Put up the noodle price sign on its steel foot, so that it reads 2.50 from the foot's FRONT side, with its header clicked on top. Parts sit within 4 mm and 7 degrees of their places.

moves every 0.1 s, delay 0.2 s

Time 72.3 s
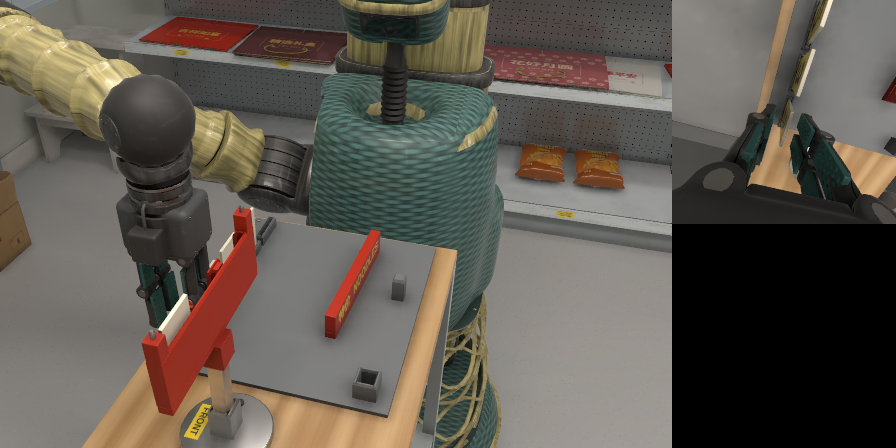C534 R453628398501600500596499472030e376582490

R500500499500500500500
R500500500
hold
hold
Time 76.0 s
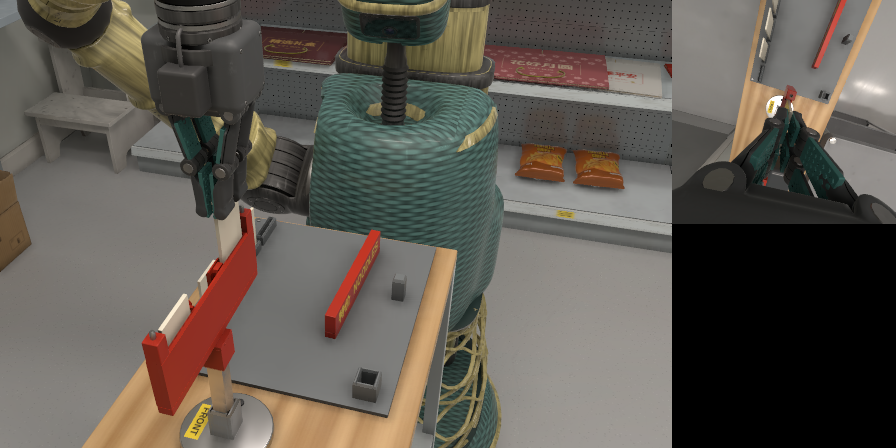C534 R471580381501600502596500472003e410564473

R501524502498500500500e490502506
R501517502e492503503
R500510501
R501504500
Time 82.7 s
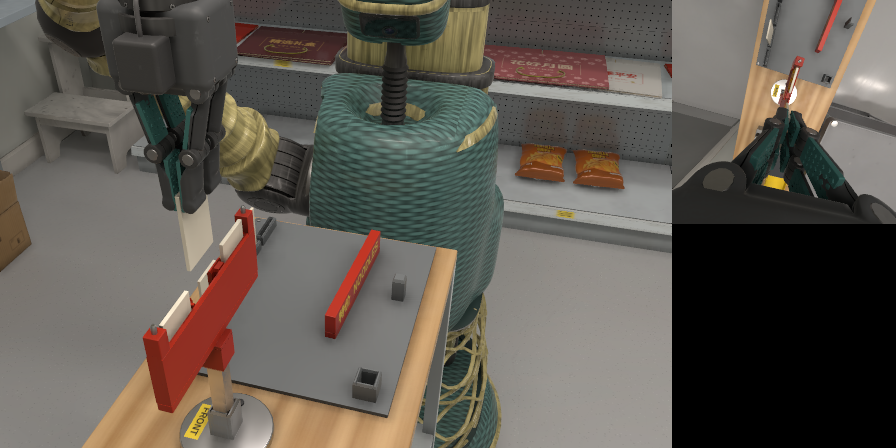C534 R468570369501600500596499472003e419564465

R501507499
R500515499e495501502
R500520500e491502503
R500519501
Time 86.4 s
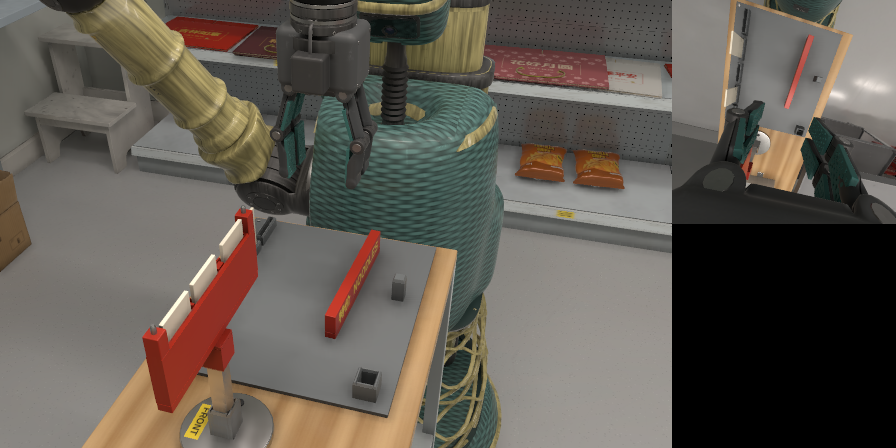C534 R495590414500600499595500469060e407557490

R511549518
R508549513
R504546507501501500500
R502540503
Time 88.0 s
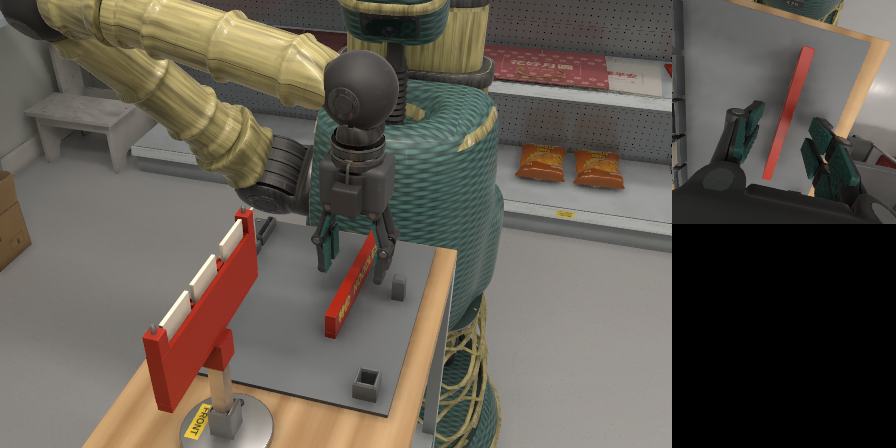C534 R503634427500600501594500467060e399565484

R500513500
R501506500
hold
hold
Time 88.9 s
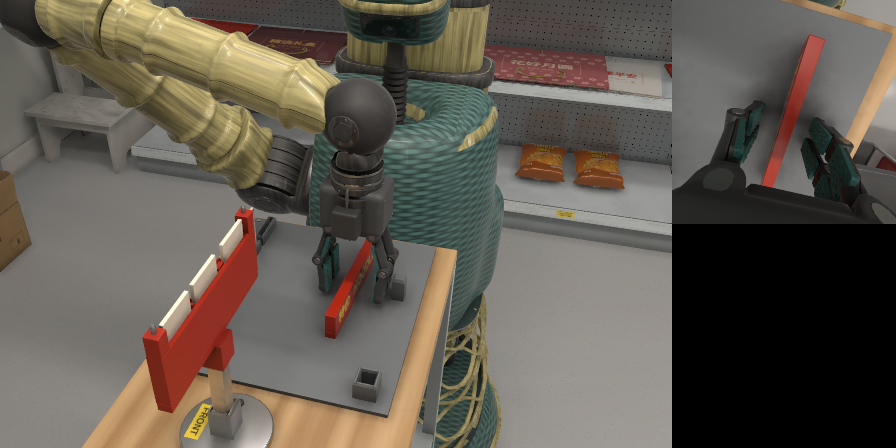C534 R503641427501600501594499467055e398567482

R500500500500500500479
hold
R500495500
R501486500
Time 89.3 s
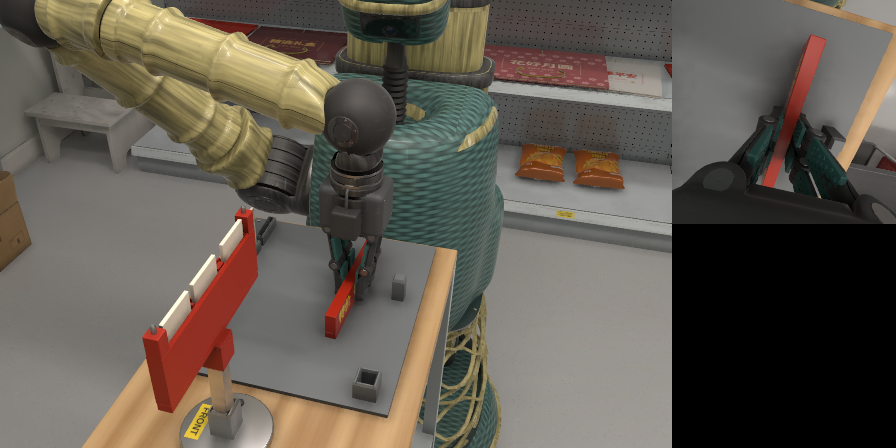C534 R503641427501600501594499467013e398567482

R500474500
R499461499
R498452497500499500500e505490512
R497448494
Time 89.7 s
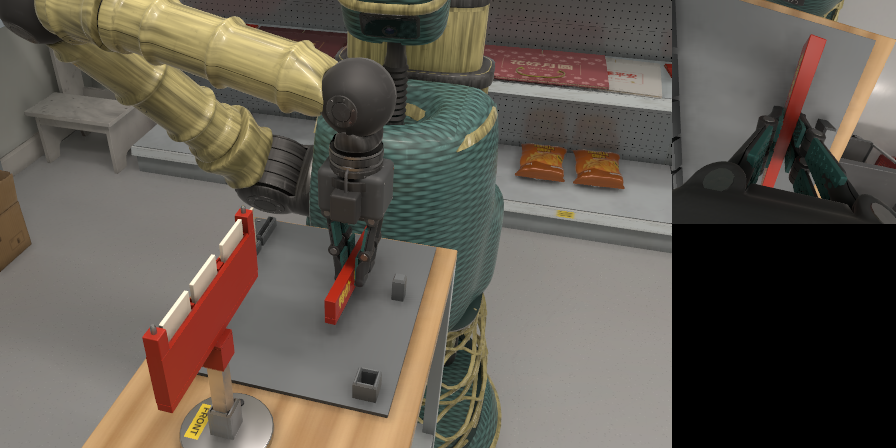C534 R503633427501600500594499467013e398566483

R496448491
R493449487500499501500
R490450484
R488453479
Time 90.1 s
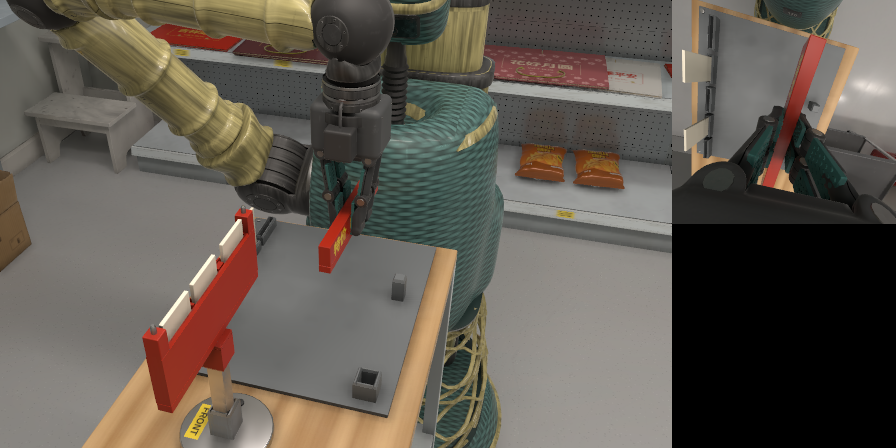C534 R501610424501600500595499468013e400563487

R484459472500499500500e510497495
R481464467
R477471463499499501500
R475478458499499501500
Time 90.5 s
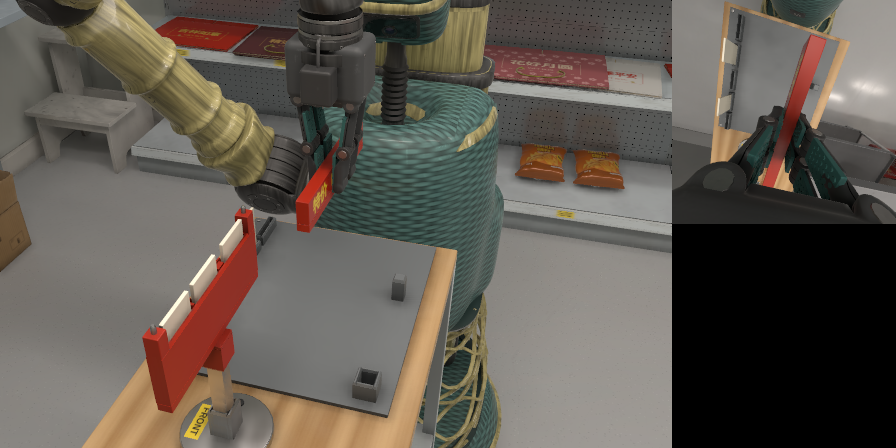C534 R495591414501600501595499469013e403561486

R474485456
R473490454
R472492454499499501500
R473492454e510506479
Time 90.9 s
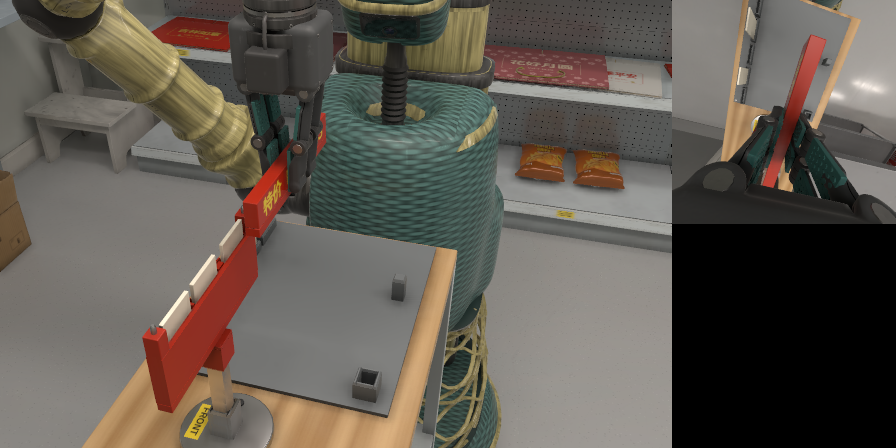C534 R484581396501600501596499470013e406563479

R474494457e512505480
R477497461499499501500e511506481
R482502469
R488507480
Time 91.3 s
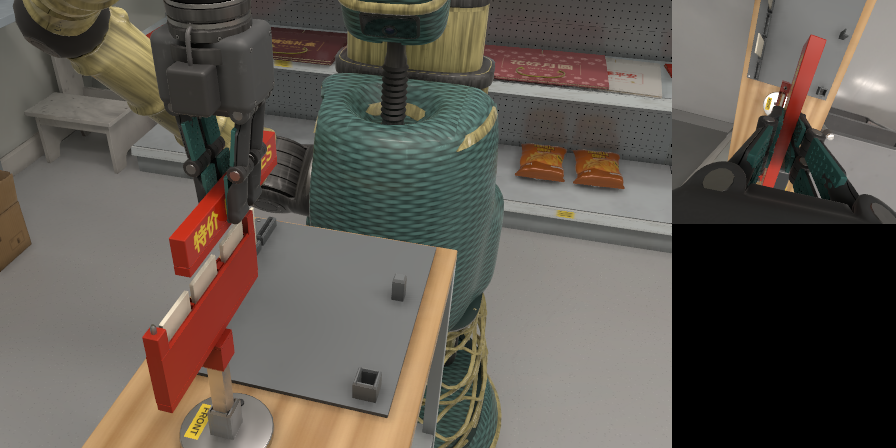C534 R472578377501600501596499471013e410566470

R495507490
R499504496
hold
hold
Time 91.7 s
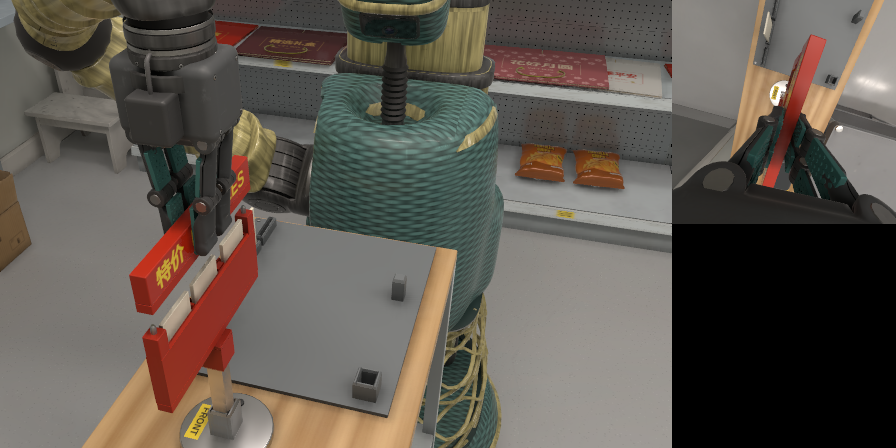C534 R468580370501600500596499472013e411569465

hold
R500504500501500500500
R500509499
R500511499
R501510500
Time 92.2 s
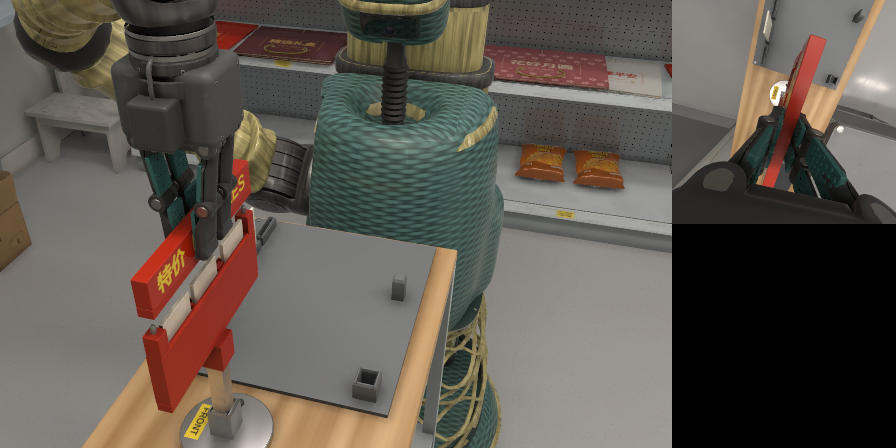C534 R468582370501600500596500472013e411569465

R501509501
R500509500
R500509500
R500513499
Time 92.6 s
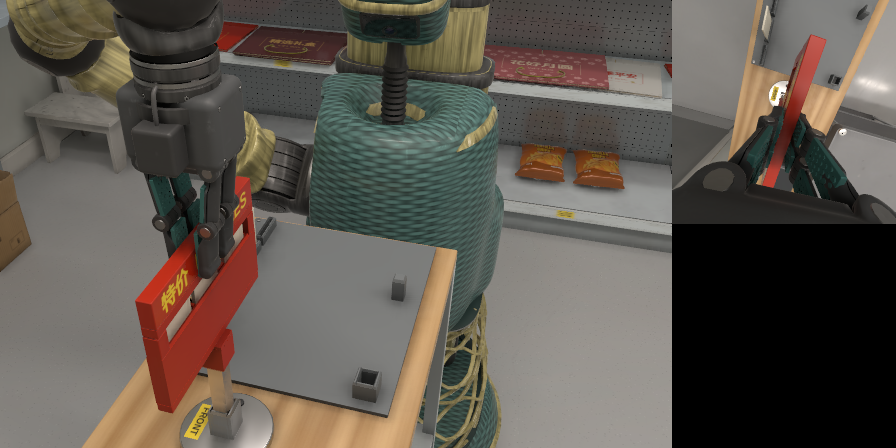C534 R468586370500600500596500472013e409570465

R500513498501501500500
hold
R500507497
R500502498
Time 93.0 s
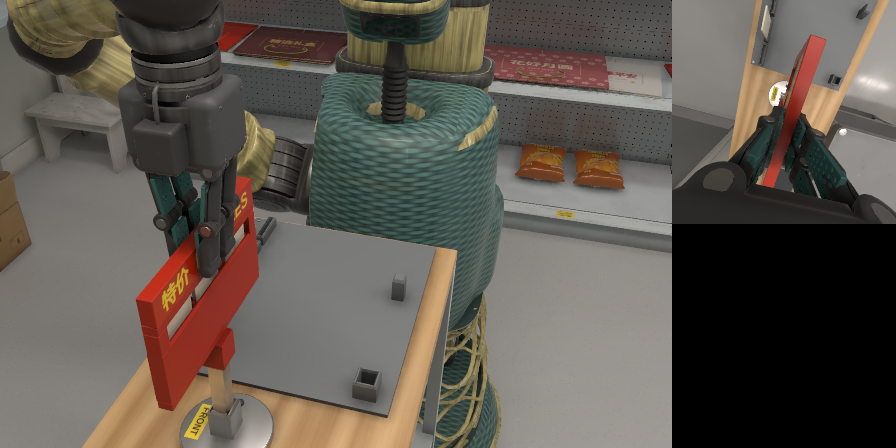C534 R468586370501600500596499471013e408570465

R500498499
R500496500
R500496500
hold
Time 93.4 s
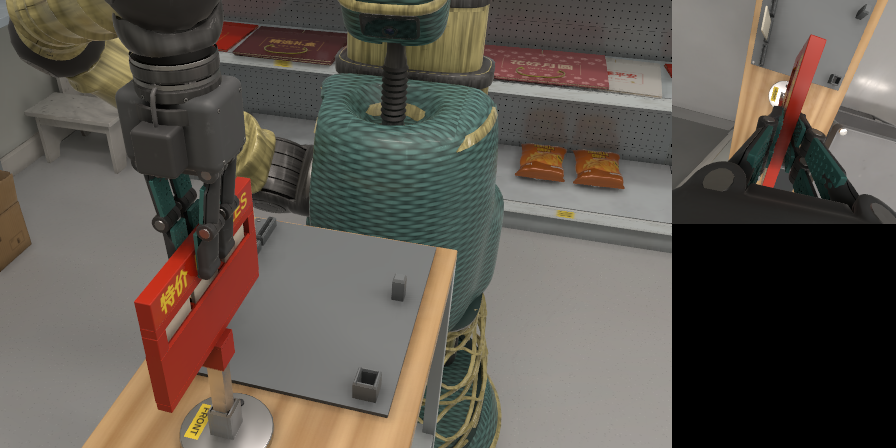C534 R468586369501600501596500471013e409571464

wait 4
R501498500
hold
hold
hold
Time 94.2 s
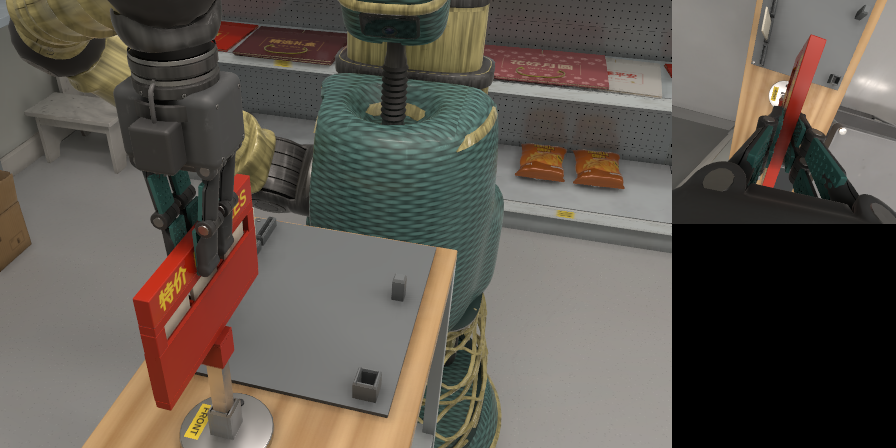C534 R468585369501600501596500471013e409570464

R500501501
R500503501499499500500
R500502501
hold
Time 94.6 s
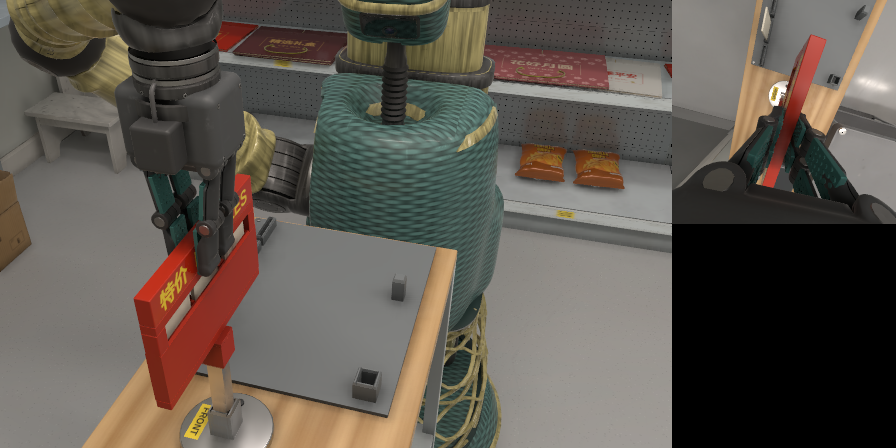C534 R468585370501600501596500471013e409570464

hold
R500500500500500500536
hold
hold
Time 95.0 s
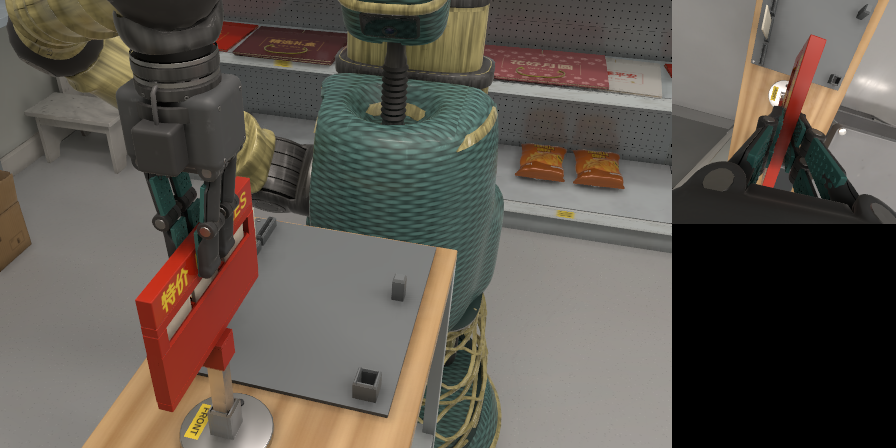C534 R468586370501600500596499472013e408571465

hold
R501499500
R501493500
R501485501
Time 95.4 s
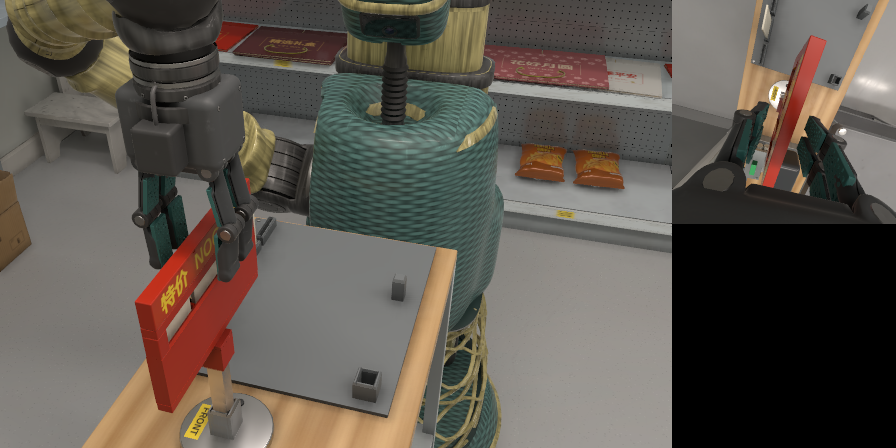C534 R468586370501600500596499472049e408571465

R500472501
R500461500
R501458500
R501463500e530483503
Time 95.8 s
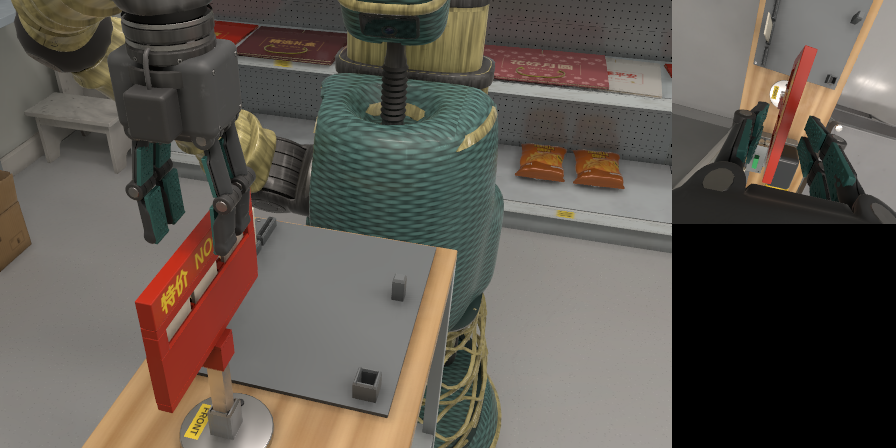C534 R468577370501600500596499472049e412569464

R501472500e530480509
R501479501e524483509
R500489500e514490506
Re505496503
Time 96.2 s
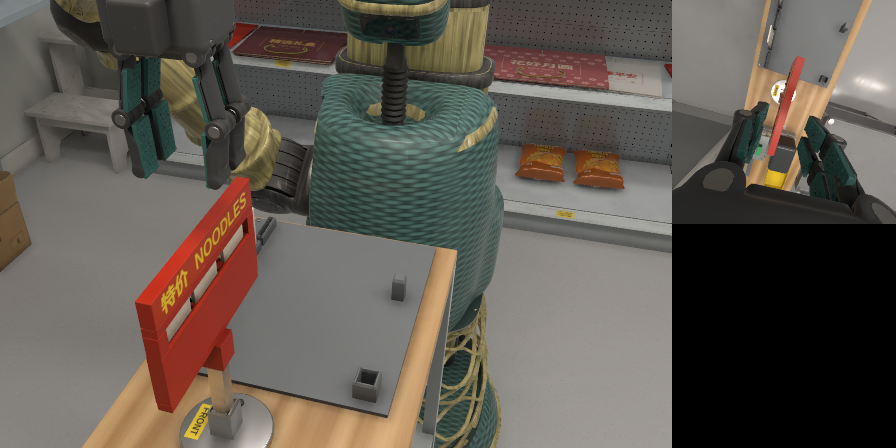C534 R468562370501600500596499472049e423562465

hold
hold
hold
hold
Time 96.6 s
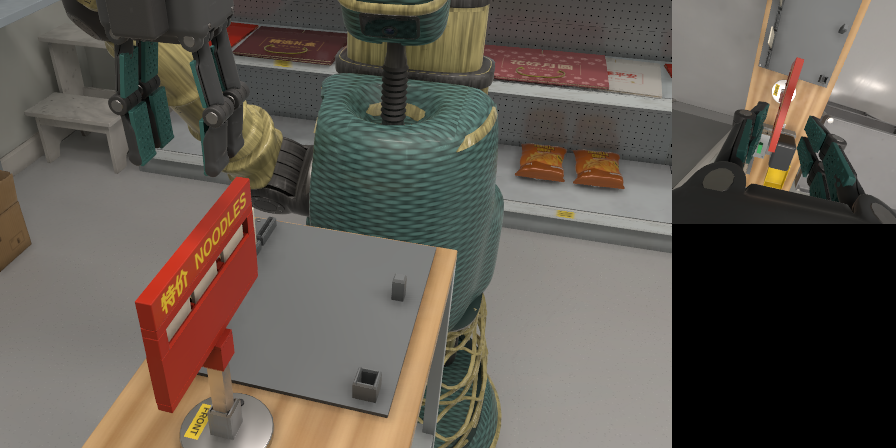C534 R468561370501600500596499472049e427560467

R500501500
hold
hold
hold
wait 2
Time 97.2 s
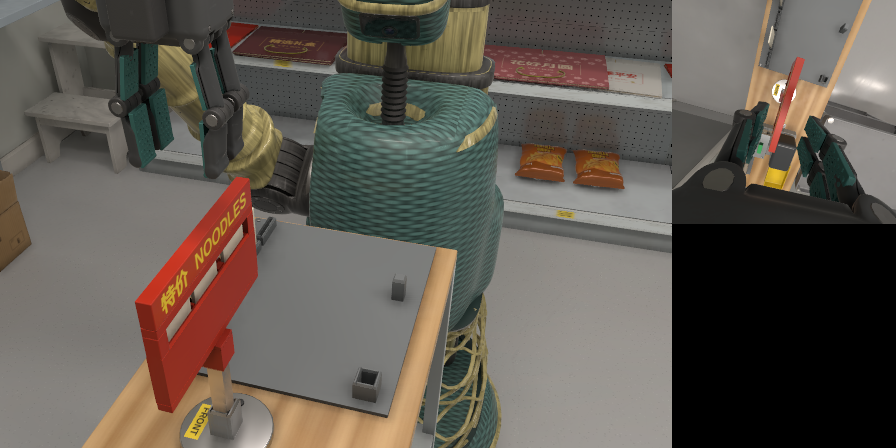C534 R468561370501600500596499472049e427560467

hold
hold
hold
hold
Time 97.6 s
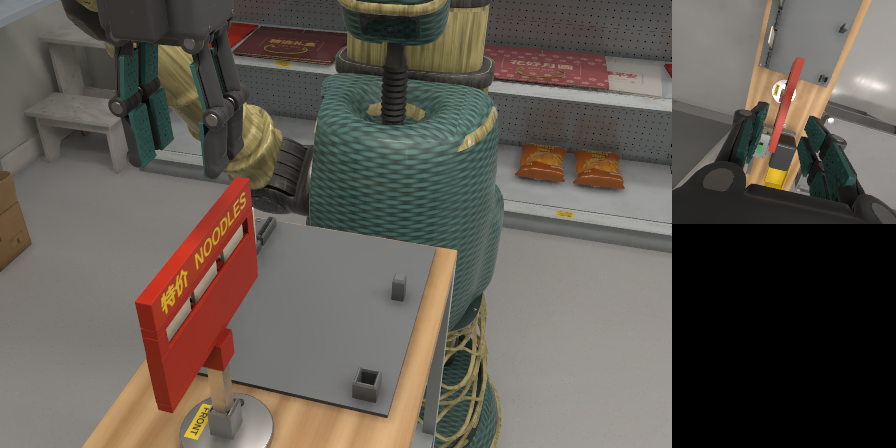C534 R468561370501600500596499472049e427560467

hold
hold
hold
hold
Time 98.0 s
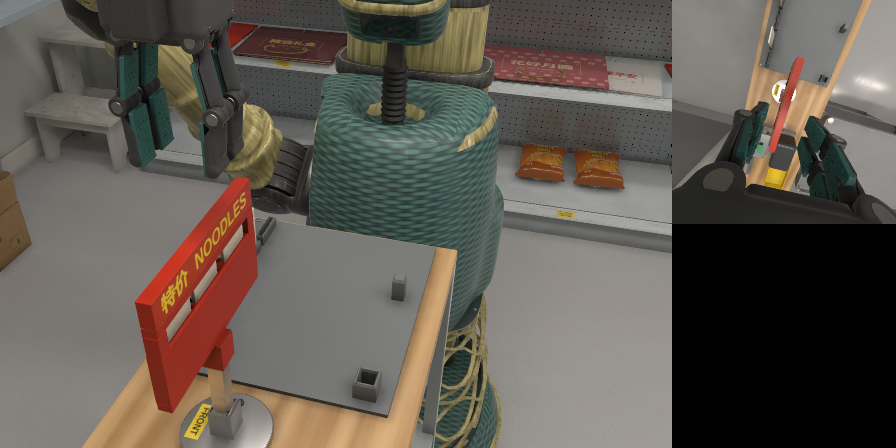C534 R468561370501600500596499472049e427560467

done
